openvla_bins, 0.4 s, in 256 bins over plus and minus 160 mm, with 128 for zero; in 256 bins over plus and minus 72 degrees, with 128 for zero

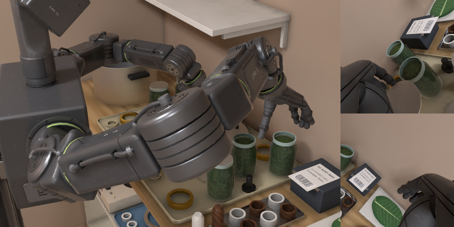R 227 28 938, 3 87 49, 87 -26 42, 81, tips 13 -10 103, 18 89 104, 3 90 105, -11 90 102, -24 88 86. L 127 15 1322, 2 88 48, -100 2 2, 41, tips 13 -3 105, 12 -77 105, 5 -37 56, -8 -35 50, -18 -34 45. Base. Camera 832, -3 -87 -49

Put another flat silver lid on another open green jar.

128 128 128 128 128 128 255 128 128 128 128 128 128 128 128 128 128 128 128 128 128 128 176 136 112 128 129 128 82 128 128 128 128 128 128 128 128 128 128 128 128 128 128 128 128 128 128
